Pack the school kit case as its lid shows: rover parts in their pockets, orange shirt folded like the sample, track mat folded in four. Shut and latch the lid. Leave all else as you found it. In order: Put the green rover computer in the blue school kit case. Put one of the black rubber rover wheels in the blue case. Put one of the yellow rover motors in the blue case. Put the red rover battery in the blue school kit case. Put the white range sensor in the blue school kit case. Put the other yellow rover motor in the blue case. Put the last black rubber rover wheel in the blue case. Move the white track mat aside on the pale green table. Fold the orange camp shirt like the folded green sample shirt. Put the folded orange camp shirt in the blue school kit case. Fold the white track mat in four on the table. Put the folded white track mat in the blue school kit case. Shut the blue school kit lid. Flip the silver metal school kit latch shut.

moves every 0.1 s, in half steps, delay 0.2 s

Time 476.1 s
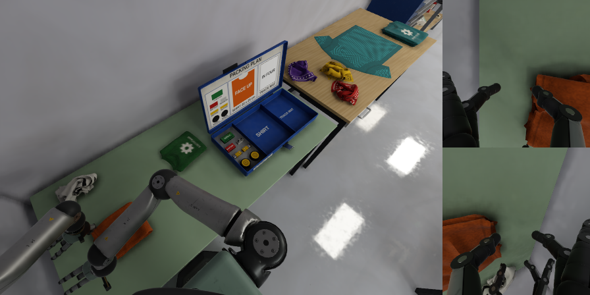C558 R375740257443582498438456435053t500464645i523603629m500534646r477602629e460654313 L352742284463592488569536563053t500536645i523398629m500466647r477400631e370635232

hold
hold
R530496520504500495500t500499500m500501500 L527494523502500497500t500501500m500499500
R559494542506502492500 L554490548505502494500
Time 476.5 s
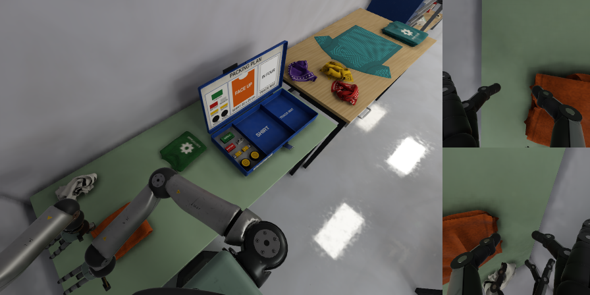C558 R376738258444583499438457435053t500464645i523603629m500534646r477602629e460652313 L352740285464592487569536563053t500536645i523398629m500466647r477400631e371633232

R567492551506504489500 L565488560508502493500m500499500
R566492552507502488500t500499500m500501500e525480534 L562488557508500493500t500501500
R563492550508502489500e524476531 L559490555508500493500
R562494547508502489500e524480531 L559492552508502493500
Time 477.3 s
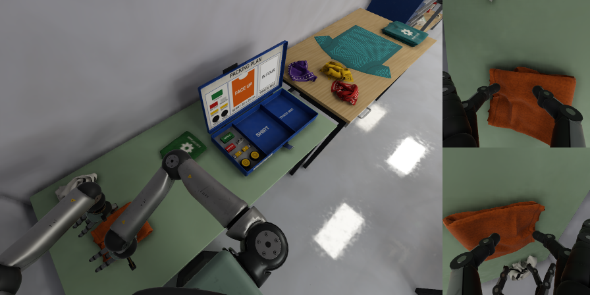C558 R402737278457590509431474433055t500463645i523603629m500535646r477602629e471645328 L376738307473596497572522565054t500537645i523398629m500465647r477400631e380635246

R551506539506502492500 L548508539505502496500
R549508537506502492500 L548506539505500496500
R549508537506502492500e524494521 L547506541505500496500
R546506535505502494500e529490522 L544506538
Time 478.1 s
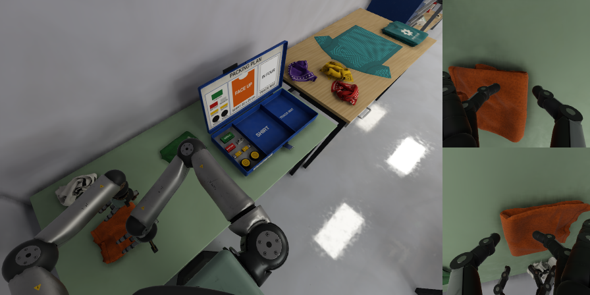C558 R419740292466593515427484433055t500463645i523603629m500535646r477602629e481643336 L393741323477597502574516566054t500537645i523398629m500465647r477400631e390640257

hold
hold
R503500500t500502500m500499500 Lt500498500m500502500r500498498
R504504501t500505500m500495500 L503502500t500495500m500505500
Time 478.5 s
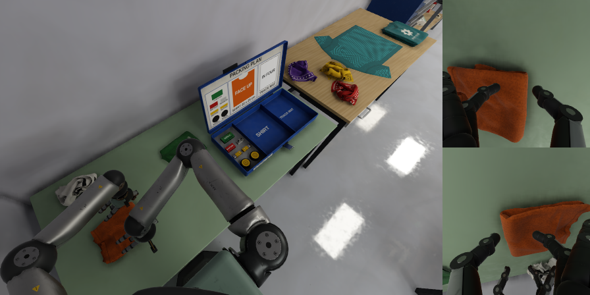C558 R419740292466593515427485433055t500463645i523603629m500535646r477602629e480642335 L393741322477597502574516566054t500537645i523398629m500465647r477400631e390640256

R503506502499500502500 L503506500499500502500t500495499m500507499
R505508504t500502500m500497500 L503508500t500499500m500501500r500497497
R506508505499500502500t500508499i500498502m500488498r500497503 L504508501500500503500t500499500m500501500
R505508504500500503500t500502500i500499500m500497500r500500501 L506508499500500503500t500493499i500501501m500510498r500498498
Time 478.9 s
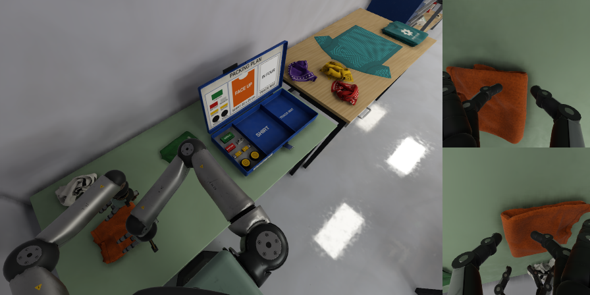C558 R419741293466593515427484433047t500467645i523603629m500531646r477602629e482644337 L393743323477597502574516566046t500533645i523398629m500470646r477401632e391641257

R505508504500500503500m500501501 L506508499499500502500t500499500i500500499m500501500r500496497
R503508502499500502500t500498500i500502498r500501499 L504508501499500502500t500496499i500501500m500505499r500497497
R505508504499498502500i500502498m500503500 L504508501499500502500t500501500i500498498m500495501r500496496
R505508504499498502500r500502498 L504508501499500502500r500498498
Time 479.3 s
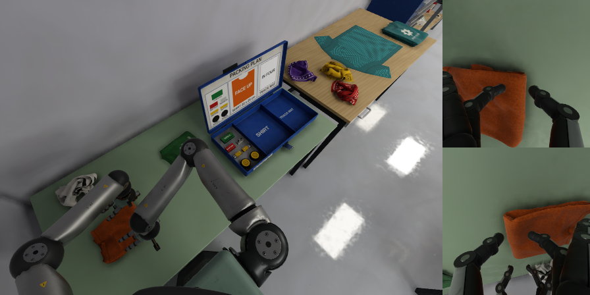C558 R420744294464592514427482433042t500469645i523599632m500529647r477601631e483645338 L394745323475597501574518565039t500530644i523400632m500474646r477399631e393642259

R505508504498500503500i500504496 L504508501498500503500t500502501i500496496m500496501
R504508505i500503498 L503508500i500496497
R505508504 L504508501500500503500
R503508502499500502500i500503497 L504508501i500498498
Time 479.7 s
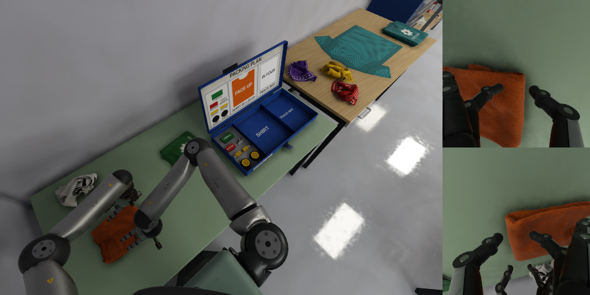C558 R421745295463592513428480433044t500468645i523599632m500530646r477601631e486647339 L394747324474597500573520565043t500531645i523400631m500470646r477397629e395643260

R502508501 L503508500
R503508500 L501508498
R501510498 L500510497
R500510497 L500510497
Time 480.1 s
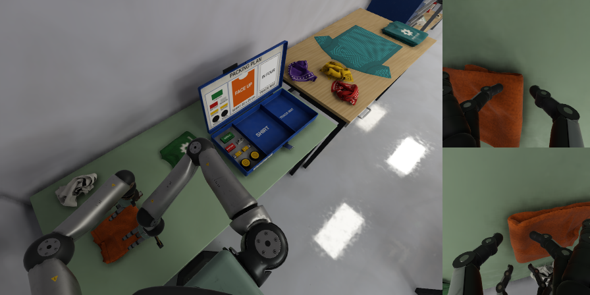C558 R421748296462592512428479433044t500468645i523602629m500530646r477601631e487649341 L395749324473596500573520565044t500532645i523397629m500470647r477397629e396645261

R500510497 L500510497
R502510497 L501510498
R502510497 L502510497
R501508498 L502508497
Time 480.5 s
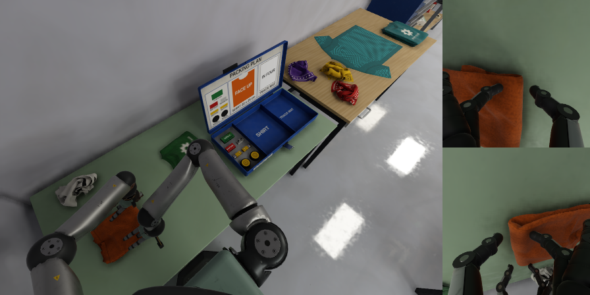C558 R421750296462592512428479433044t500468645i523603629m500530646r477601631e487651341 L395752324473596500573521565044t500532645i523397629m500470647r477397629e397647262

R501508498 L501508498
R501510498 L501510498
R501510498 L500510497
R500510497 L500510497
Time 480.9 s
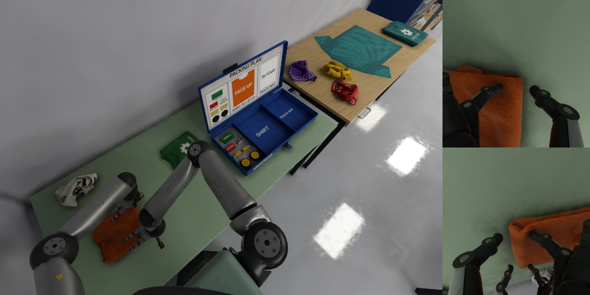C558 R421753296462592513428480433044t500468645i523603629m500530646r477601631e487653340 L395754324473596500573520565044t500532645i523397629m500470647r477397629e397649262

R500510497 L501508498
hold
hold
hold
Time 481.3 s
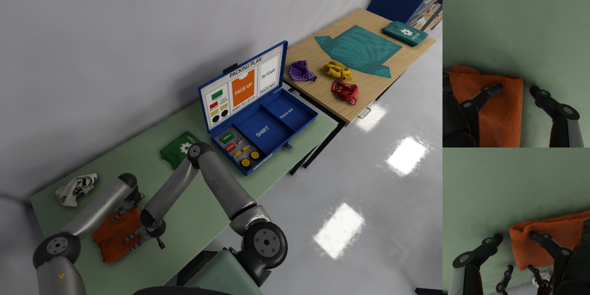C558 R421755296462592513428480433044t500468645i523603629m500530646r477601631e487654340 L395756324473596500573520565044t500532645i523397629m500470647r477397629e397650262

hold
hold
R500500497 L500500497
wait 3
R500500497 L500500497
R498502499 L500502497
hold
Rt500500501 L498502496
hold
L500504497
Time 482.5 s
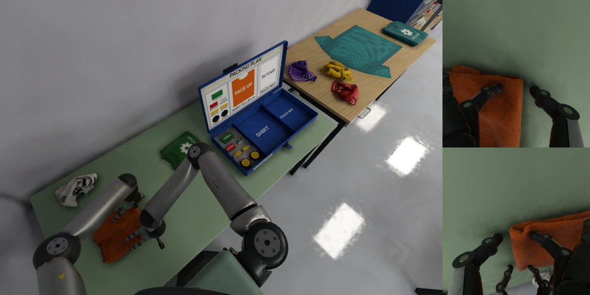C558 R421755296462592513428480433044t500468645i523603629m500530646r477601631e487655340 L395756324473596500573520565044t500532645i523397629m500470647r477397629e397650262

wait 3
R497504498t500501500m500499500r500502498 L498504496t500499500m500501500
R498502496t500505499i500498501m500493499r500501499 L496502495t500495499i500502502m500508498r500502502
R496502495t500510498i500495505m500486497r500498501 Lt500490498i500506505m500515496r500506505
Rt500517495i500494505m500477493r500496503 L496502495t500483496i500506505m500524493r500506505
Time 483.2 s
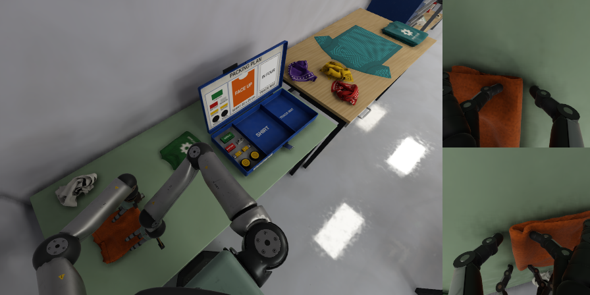C558 R421755296463592513428480433042t500469645i523602629m500528646r477600631e487655340 L395756324473596501573520565041t500531645i523398629m500472646r477398629e397650262

R498500496t500515496i500494505m500481494r500494505 Lt500485496i500506505r500506505
R498498496t500497502i500503497m500508504r500503497 L499498494t500488497i500506505m500514496r500506505
R498500496t500494503m500509505r500509492 L499500494t500496500i500506505m500501501r500507505
R498502496t500498502i500508494m500502503r500508493 L498502496t500499502i500507505m500497503r500507505
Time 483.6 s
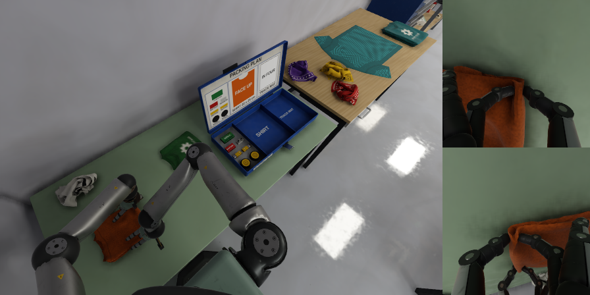C558 R420755295462592513428480433012t500482642i523594636m500512643r477593637e486655340 L394757323473596500573520565007t500516641i523405635m500492641r477405635e396650262

R498502496t500505499i500502499m500490497r500504497 L495504496t500500502i500503502m500496503r500503502
R498504496t500508498i500496503m500488496r500498501 Lt500502502i500496497m500494503r500495497
R498502496t500512496i500493505m500483493r500496503 L496500495t500504502i500487490m500492504r500487490
R498500496t500511497i500494505r500495504 Lm500492504
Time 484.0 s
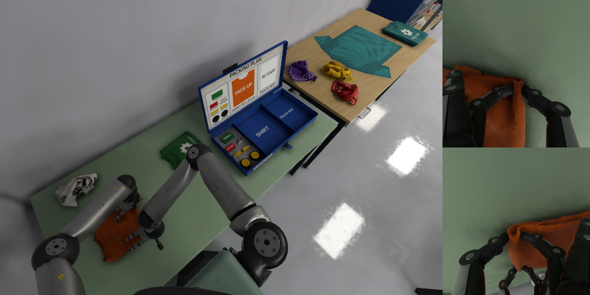C558 R419756295462592513428480434012t500481643i523598633m500511644r477597634e486656339 L393757323473596500573520565010t500516643i523409639m500488644r477409638e396650261

R498502496t500509497i500497502m500488495r500493504 L496502495t500501501m500499501
R498502496t500503500i500498501m500496500r500494504 Lt500495499i500499499m500509497r500499499
Rt500506498m500491497r500495503 L496504495t500488496i500504503m500519492r500504503
R498502496t500509497i500496502m500487494r500494503 L496502495t500483492i500506505m500525487r500507506
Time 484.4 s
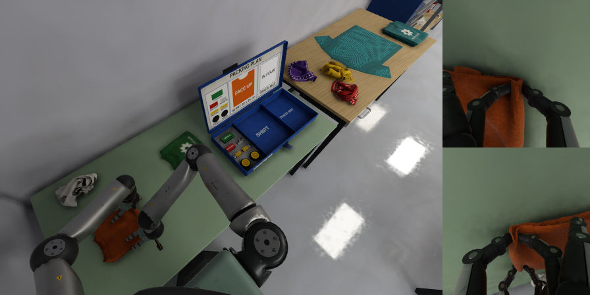C558 R419756295462592513428480433004t500486642i523590639m500508643r477589639e485656339 L393757323473596500573520565015t500518644i523398630m500485646r477398630e396650261

R498502496t500512496i500495503m500483492 L499500494t500484493i500506505m500522489r500506505
R498502496t500514495i500495503m500481491r500495502 L499502494i500506505r500506505
R498502496t500514494i500495502m500480490r500495502 L498502496i500507505r500506505
R497502498t500515494i500497501r500495502 L498502496i500506504r500505504
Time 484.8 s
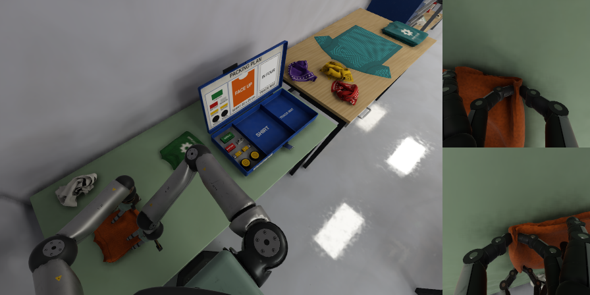C558 R418756294462592513428480433003t500486643i523585642m500507643r477582643e485656338 L392757322473596500573520565003t500512643i523405636m500491644r477405636e395650261

R497502498i500497501m500479489 L496502495
R498502496i500496502 Li500505503
R498502496 L496502495i500505503r500501501
hold
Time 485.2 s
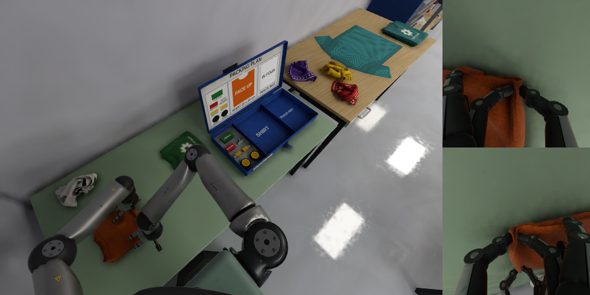C558 R418756294462592513428480433003t500487643i523580644m500507644r477578645e484656338 L392757322473596500573520565003t500512643i523412640m500492644r477411640e395650260

Li500503502
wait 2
Li500500499
Li500499499
Li500501500
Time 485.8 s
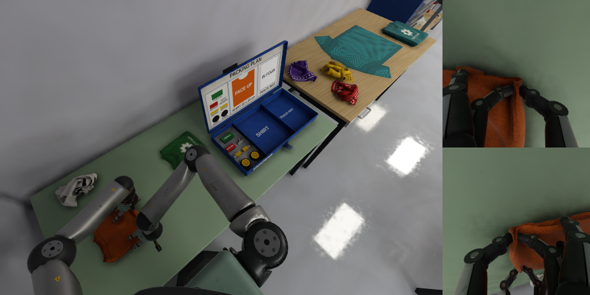C558 R418756294462592513428480433003t500487643i523578645m500507644r477578645e484656338 L392757322473596500573520565003t500512643i523417643m500492644r477411640e395650260

Li500503502
hold
hold
Li500500499
R498492496 L499494494i500499499
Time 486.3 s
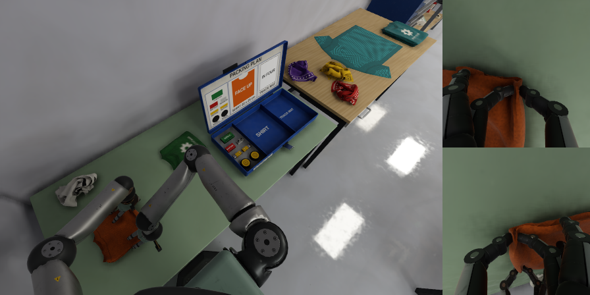C558 R418756294462592513428480433003t500487643i523578645m500507644r477578645e484656338 L392757322473596500573520565003t500512643i523419644m500492644r477411640e395650260

R496476495501500498500 L496476492501500498500i500500499
R495462494502500497500t500513494m500482491 L493462492501498496500i500503501
R494458491504500495500t500508497i500499500m500489496r500499501 L493456492501498496500t500491497i500504502m500514494r500501500
R493452490504500495500t500505498m500493497 L494452491504500495500t500496499m500506498
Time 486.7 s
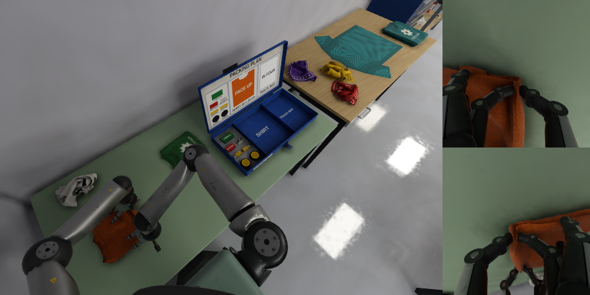C558 R417752293463592513428481433003t500487643i523578645m500507644r477578645e483653337 L391753321474597500573519566003t500512643i523420644m500492644r477411640e392647258

R490444487504500495500m500492497e476460485 L490444487504500495500t500495499m500507498r500502501
R486440485504500495500t500506498e473454479 L486438485504500495500r500505503
R484438485505502496500i500501500e475448476 L486438485504502495500t500494498m500508497
R485440486505502496500r500501500e473434469 L486438485504502495500m500509497e484450475
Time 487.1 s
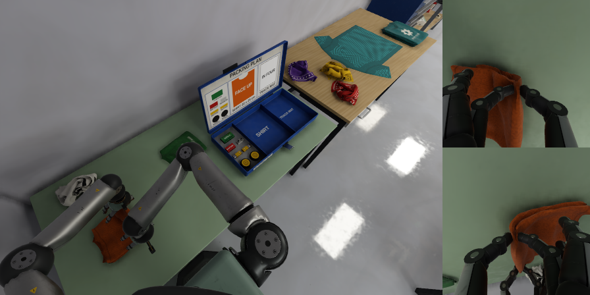C558 R415740291466593515428485433004t500486644i523577645m500508644r477577646e478645334 L388742319478597503573515566004t500513644i523423646m500491645r477414642e386639253

R486440485504502495500e475428466 L486438485504500495500t500493498e486444472
R488438486504500495500e482424464 L488436486505500496500
R488438489504500495500r500500499e490434470 L488440486502500497500m500509496
R490438490504502495500r500501499e495440471 L490440487502500497500m500510496
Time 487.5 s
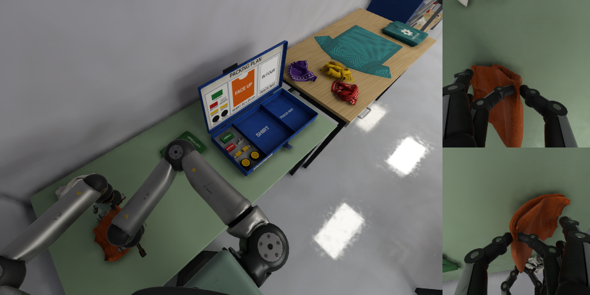C558 R411727288469593519427489433004t500486644i523578645m500508645r477578646e473629326 L385728316481598506574510566004t500513644i523423646m500491645r477417643e381628246

R490440490502502497500m500491497r500500499e497436468 L490438490502500497500t500492497e497456475
R490440490502500497500e500444470 L491438488502500497500e503450477
R490438490504500495500t500507498e501454473 L493438490502500497500e500458477
R493440492m500491496e506448472 L494440491502500497500
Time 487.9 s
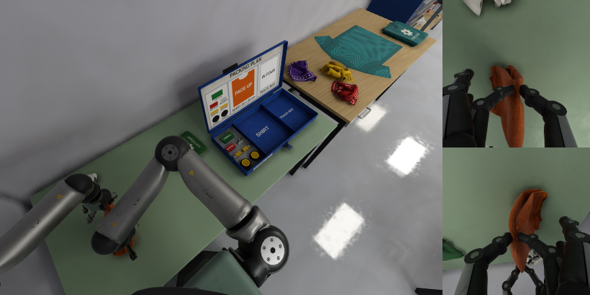C558 R408713285472594521426493433004t500486644i523578645m500508645r477577645e472615319 L382715314483598508575507566003t500513644i523423646m500491645r477417643e380618239

R497442498501502498500e514446475 L498440496
R501442498503502500500t500508497m500490496e517452480 L501442498501502498500
R503442500501500498500e520450477 L504442501e514462491
R504456501501500498500e517458480 L503454500501500498500e519462494
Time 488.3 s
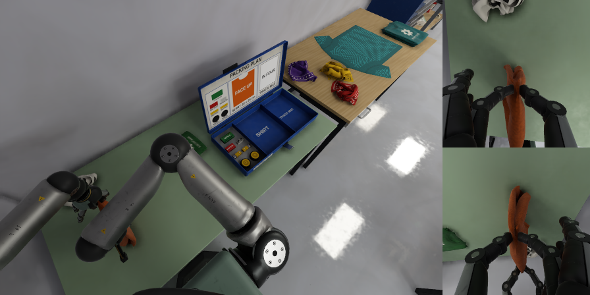C558 R407701284474594523425495434004t500486644i523578645m500508645r477577645e475603314 L381702313485598510575505566003t500513644i523423646m500491645r477417643e380611235

R504478501 L504478498
hold
hold
hold
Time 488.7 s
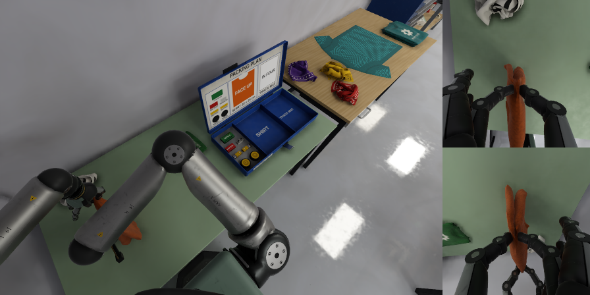C558 R408695284475594523425496434004t500486644i523578645m500508645r477577645e477598311 L381696312486598511575504566003t500513644i523423646m500491645r477417643e382606233

L503498500
hold
R507498498
R506498499
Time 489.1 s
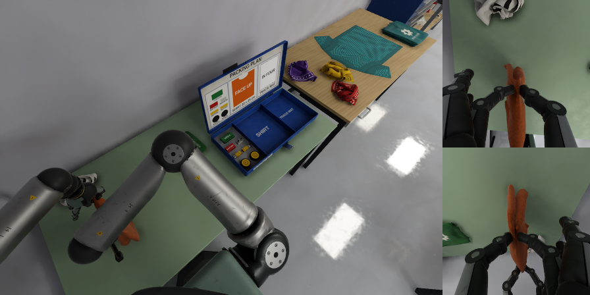C558 R407695285475594523425496434004t500486644i523578645m500508645r477577645e477598311 L381696313486598510575504566003t500513644i523423646m500491645r477417643e382606233

hold
hold
hold
hold
